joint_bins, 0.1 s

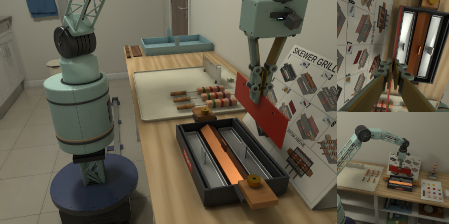R joints 54 39 77 2 66 37, 554 -695 188, 0 7 -100, -100 3 0, 3. Torso joints 16. Base. Camera 189 -1305 482, 17 88 -45, 98 -21 -3

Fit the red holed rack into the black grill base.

129 130 127 128 126 127 0 128 128 128 128
